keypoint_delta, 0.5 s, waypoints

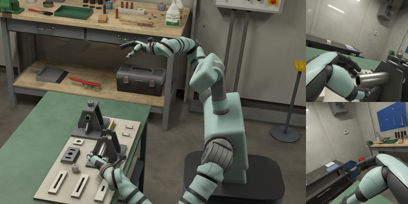R -83 838 1925, -88 41 -24, -31 -11 94, 81, tips 13 -10 103, 18 89 104, 3 90 105. L -156 1147 1533, 7 34 94, 97 21 -14, 39, tips 13 -13 105, 18 -65 105, 3 -66 106. Base. Camera 1241, 3 49 87, 100 -6 0

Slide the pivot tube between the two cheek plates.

R500500500 L497503499493495502515500500t500494500i500505500m500506499 B500500500
